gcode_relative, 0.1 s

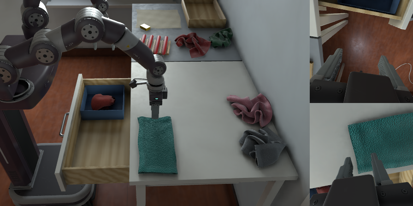R 566 -151 194, 0 -5 -100, 0 -100 5, 42. L 329 290 235, -2 -1 -100, -100 2 2, 80. Base. Camera 507 -994 1015, 5 74 -67, 100 -5 2

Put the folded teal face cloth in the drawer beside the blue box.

T1 G91 G1 X0.3 Y-1.7 Z-6.3 A0.2 B0.1 C0.0 S41.7
